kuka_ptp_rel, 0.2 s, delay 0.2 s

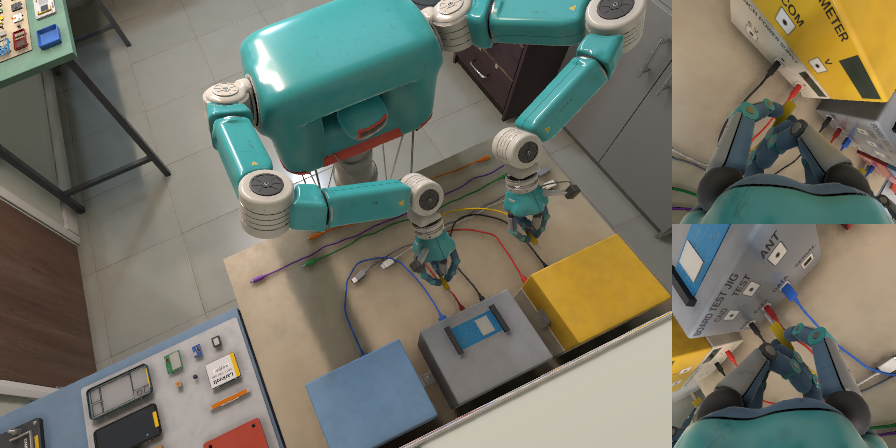R joints 104 24 -93 92 68 -71 -84, 525 14 115, 56 1 -83, -83 -2 -56, 0, tips 0 24 79, 9 0 122, 0 -5 97, -10 0 121. L joints 100 64 -99 120 62 -64 -89, 516 228 123, 56 4 -83, 82 6 56, 0, tips 0 -24 80, 10 0 121, 0 5 97, -9 0 121. Torso joints 422. Base. Camera 774 -205 1021, -46 6 -89, 36 92 -13

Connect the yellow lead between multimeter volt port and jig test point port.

R: PTP_REL {A1 -0.43, A2 -0.35, A3 -0.09, A4 -1.56, A5 0.15, A6 0.51, A7 -1.19}
L: PTP_REL {A1 -0.49, A2 -0.40, A3 0.07, A4 -1.69, A5 0.37, A6 0.99, A7 -1.34}
